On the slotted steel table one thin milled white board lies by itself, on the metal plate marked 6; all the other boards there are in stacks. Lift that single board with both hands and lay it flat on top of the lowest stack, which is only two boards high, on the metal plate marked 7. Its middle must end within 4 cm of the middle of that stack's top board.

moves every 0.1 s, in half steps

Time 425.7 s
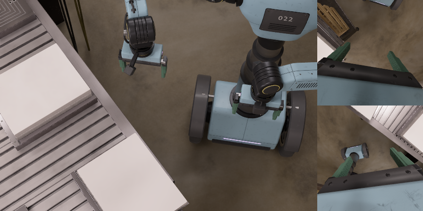C564 R484827435500600501401500516110e476778509 L568841406500600500599500484110e637802424

hold
R496506500499500502500 L497502501504496502500
R487514500495498504500 L495506502507488504500
R476524499490498506500 L489510503512478508500
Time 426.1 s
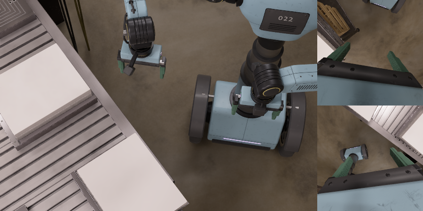C564 R482829435498600498401499515110e475779510 L567842406498600504599502490110e637802424

R466536496486496509494 L484510505517468511495
R461546493483494511500 L479512505522460514500
R457554487477490515495 L476514503524454515494
R460556482471486517500 L475512501527450514500
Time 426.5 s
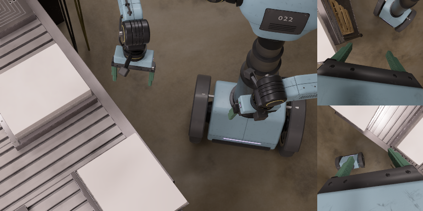C564 R474840433490598483401491510099e470787515 L562844407485597517597511521099e638807423

R465556477470484518493 L471510499527448514494
R471552474468482517500 L471510494525448513500
R480546469468482517492 L469510491526448511492
R488540467468482517500 L467512490526446511500
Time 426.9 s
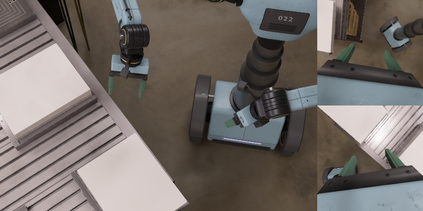C564 R468850427481589459402480501084e464802522 L556846405468591526580511559085e639812421

R493534465470480518491 L465514489524446510493
R501530462471480521500e489562512 L466518483523446507500
R508524459470480523492e496524512 L465520480523446507492
R514518460470480523500 L464526479523446507500
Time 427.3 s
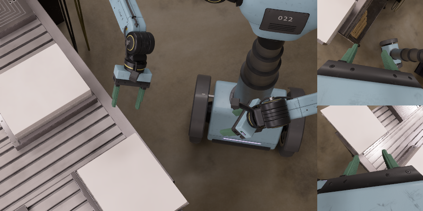C564 R468856419476575438407464492067e461814525 L548851402452584525549502587070e640817421

R518514460471480521493 L465528477520446508493
R523510460473482522500 L463534476520446508500
R526504459473484526494 L464538474520446508494
R530502459473486526500 L465542475520444508500
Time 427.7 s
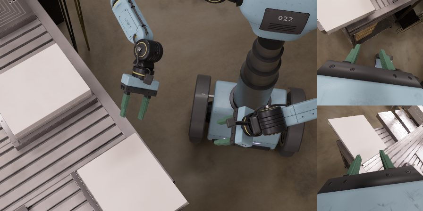C564 R473859410474556421416446489054e461825524 L540858396439578516511489599057e640823420

R533498458473488526495 L465544475520444508496
R536494460474490529500 L466548474520446510500
R538492461477492531500 L465550475519446515497
R540490462479494532500 L466550478519446519500
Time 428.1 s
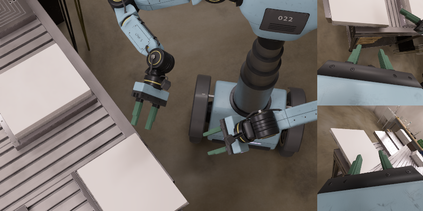C564 R481858402471536411430428494049e464847518 L533869391429571500473473592050e640829420

R543490464480498530500 L468546479520448522500
R544492467483502529500 L471542483520452526500
R543492466484504530497 L474536484522456532500
R542496468489508530500 L479528484526460536500
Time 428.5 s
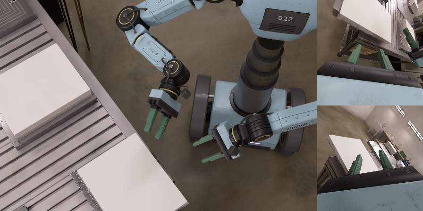C564 R490856394464517408448414504046e471863507 L527877387419556484452452573050e640835421

R540502471493512530500 L481520484527464539500e503534504
R537510472499516529500 L489512483531470541500e506542505
R534520473501520528500 L494504481532474542500e512558511
R532528478505522525500 L502498474532478542500e512554511
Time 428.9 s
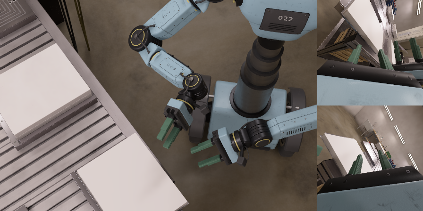C564 R498859388450507414469406510046e482874495 L525880383410535475457424548050e642844422

R523532485507524522500 L506496476530484538500e506500497
R516534490510524519500 L511492474527488534500e497456489
R513542496513528518500 L519486467530490534500
R513546500512532520500 L526484462535494536500
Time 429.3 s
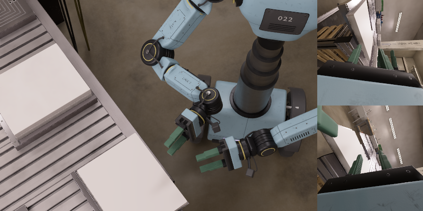C564 R501867386433505426485401507046e493881485 L528878377405516473476406525050e642841421

R513544505512530520500 L532484465535498536500
R511540510511528517500 L532488469535502532500
R510528512509522514500 L528490476528504524500
R509520509506516510500 L519492485519504516500
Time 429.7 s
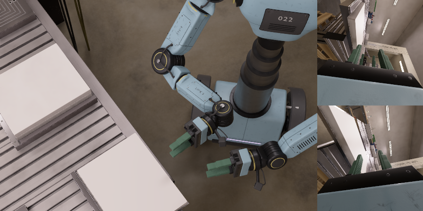C564 R503875388421501439498400501046e502885480 L534875371403502476497400503050e642839421

R504510505503510506500 L511498492511502510500
L504500497
hold
hold
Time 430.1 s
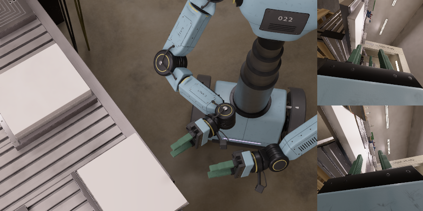C564 R504876389419500442500400500046e504886479 L535875371403500477500400500050e642840421

R497516501 L503514499
R496532498 L505530498
R495550497 L507548499
R496558495 L509556500
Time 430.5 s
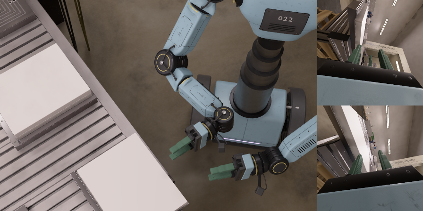C564 R503884388419500442500400500046e505887480 L536882370403500476500400500050e641844422

R494560495 L509560500
R490556493498498499500 L507558499
R483544489 L504546497501498498500
R479528484 L497530496
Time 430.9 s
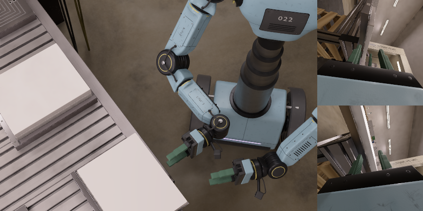C564 R500894386419500441500400501046e507889482 L537893370403500476500400500050e637852426

R474512480 L497514496
R473504479
R470500480
R473500479
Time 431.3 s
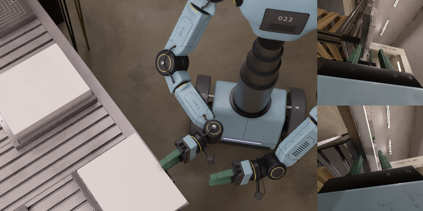C564 R494895382419500442500400501046e506888480 L537895370403500476500400500050e635853427

R474500480e492486489
R477500484
R485500490
hold
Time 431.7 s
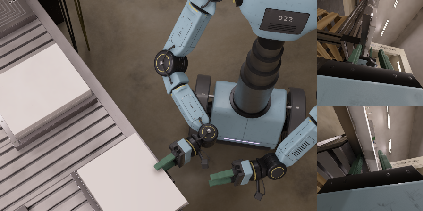C564 R490895379419500441500400501046e505885478 L537895370403501476500400500050e635853427

hold
R500500500502500501460
R500500500502500501460
R500500500500500500460
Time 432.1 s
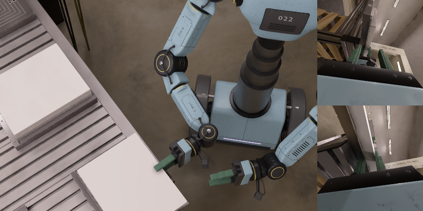C564 R490895379419500441500400500025e505885478 L537894370403501476500400500050e635853427

hold
hold
hold
R512502508
R525502517
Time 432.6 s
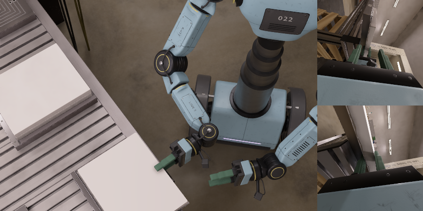C564 R491895380419500442500400500025e505885479 L537895370403501476499400500050e635853427

R541502530 L500500500
R552502538
R558500541
R559500542
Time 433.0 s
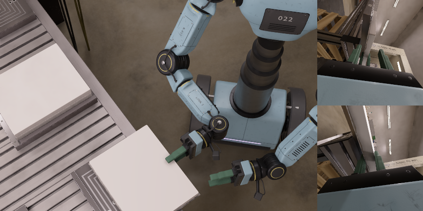C564 R501895388419501442500400499025e507889482 L537895370403501476500400500050e635853427

R559500542
R558500541
R556500540
R551498536e516510508
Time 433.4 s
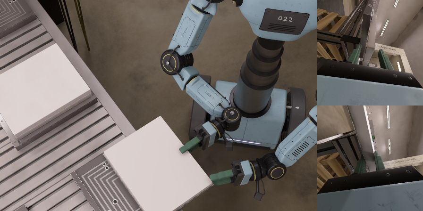C564 R512895396419500442501400499025e511892485 L537895370403501476499400500050e635853427

R543498529496500498500e513508505
R532498521
R517496511
hold
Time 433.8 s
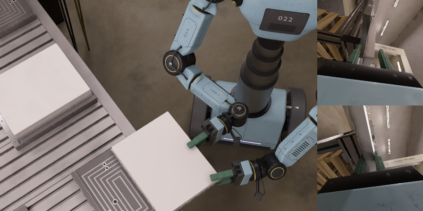C564 R518895400419500442501400499025e513894486 L537895370403501476500400500050e635853427

R502496501
R502496501496500498512 L500500500500500500460
L500500500500500500460
L502500501500500500460
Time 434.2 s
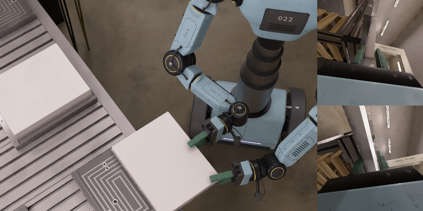C564 R518895400419500442500400500037e513894486 L537895370403501476499400500026e634854427

L500496500499500502468
L500496500
hold
R499502497
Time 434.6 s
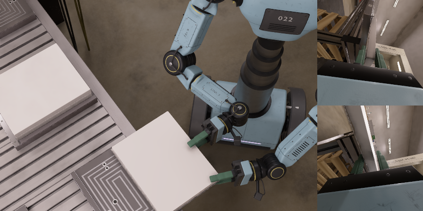C564 R518895399419500442500400501037e513894486 L537895370403500476500400500026e634854427

R492502485
R486500470
R480498456
R478498448
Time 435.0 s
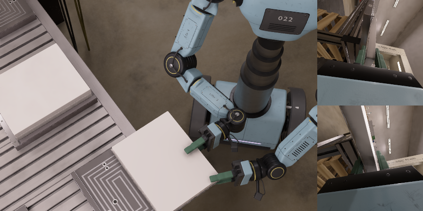C564 R514895392419500442500400501037e514892483 L537895370403501476499400500026e634854427

R480498451
R485500463
R491500482
R497500494
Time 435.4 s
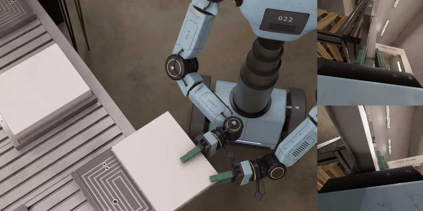C564 R512895386419500442500400501037e515890478 L537895370403501476499400500026e634854427

hold
R500500500500498500463
hold
hold
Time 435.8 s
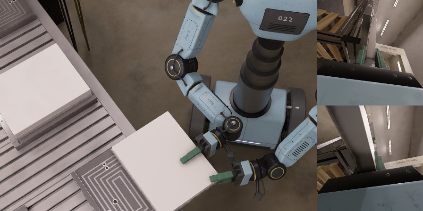C564 R512895386419500441500400500026e514890479 L537895370403500476500400500026e634854427

L500498500500500500500
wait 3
L500496500
hold
L500494500
hold
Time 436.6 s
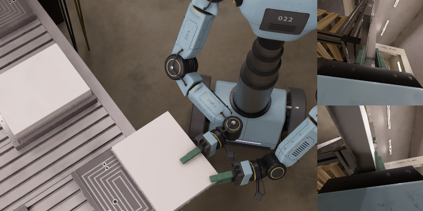C564 R511895386419501441499400500026e514890479 L537895370403501476499400500026e634853427

hold
hold
R501484503 L499482502
R497468505 L498464504
R490448515 L492448512
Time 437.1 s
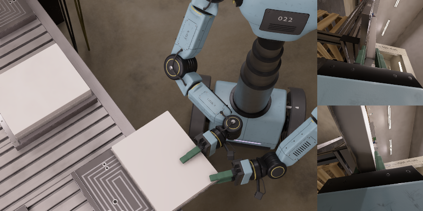C564 R511893386419502441497400500025e514890479 L537892370403503476497400501026e637850425

R482436527e464486508 L485438524
R467434546e447486524 L471442543
R452442563e435488543 L455450560
R443452576499502506500e429488558 L447460572
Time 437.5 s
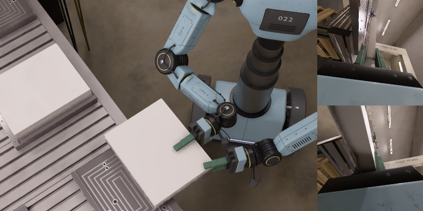C564 R505883394419503441497400499025e504888485 L530881378403503476497400501026e641844422

R441454580e429482562 L447462576
R441458580e427474568 L447466576501500507500
R438460580496500507500e427468571 L447468576e481530515
R437466582e429460576 L446472578501498507500e469510513
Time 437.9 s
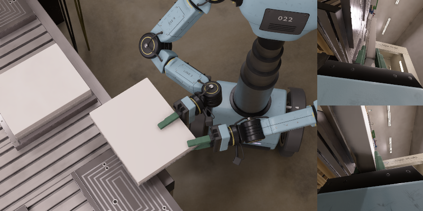C564 R492875411419503441497400499025e489884499 L517874395403503476497400500026e639850424

R436470584496500507500e428448582 L448476579e457490509
R435478586e432436584 L447482581e450486514
R435486586e434422583 L446490578e446494522
R437492582e440410577 L447496576502500505500
